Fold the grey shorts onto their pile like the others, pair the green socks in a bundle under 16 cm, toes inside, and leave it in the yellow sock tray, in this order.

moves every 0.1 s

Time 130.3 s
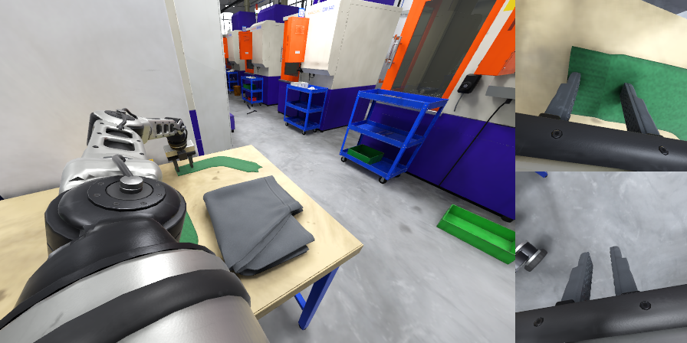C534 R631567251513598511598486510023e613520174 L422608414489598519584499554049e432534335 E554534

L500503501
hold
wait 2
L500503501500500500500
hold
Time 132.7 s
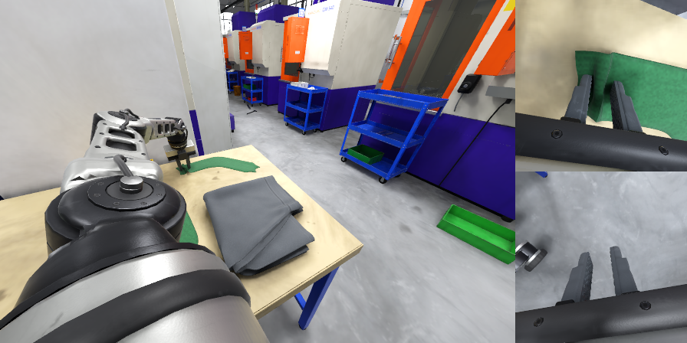C534 R631567251513598511598486510023e613520174 L422608415489598518584499554024e432534335 E554534

L501504500500500500500
hold
L501503500500500499495
hold
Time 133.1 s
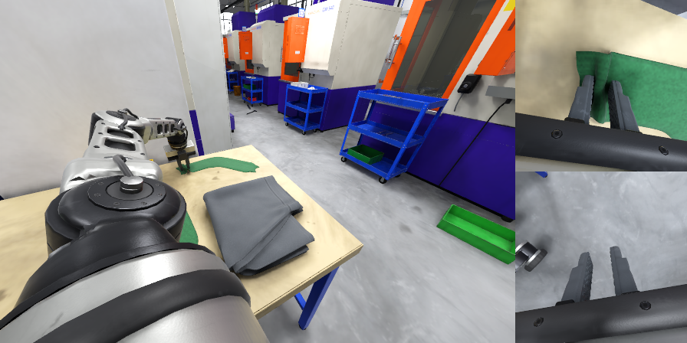C534 R631567251513598511598486510023e613520174 L422608415489598519584499554019e432534335 E554534

hold
L501504501
L501504501499500500495
hold
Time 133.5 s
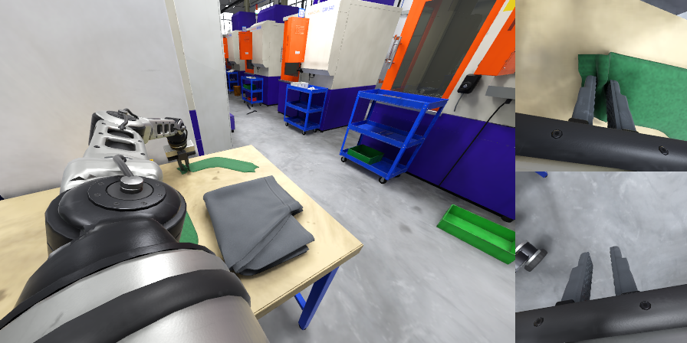C534 R631567251513598511598486510023e613520174 L422608415489598518584499554015e432534336 E554534

L501503500
hold
L501503501500500500495
hold
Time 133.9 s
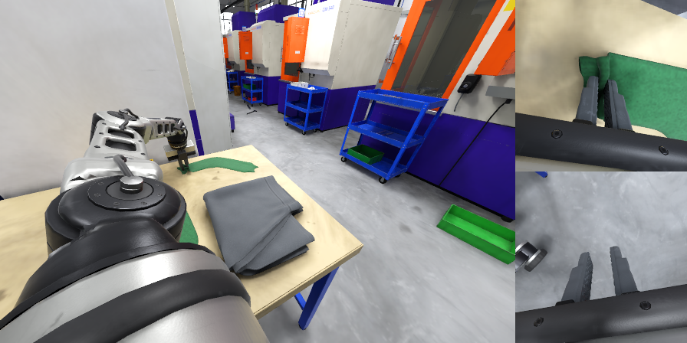C534 R631567251513598511598486510023e613520174 L422608415489598518584499554009e433534336 E554534

hold
hold
L501503500500500499497
hold
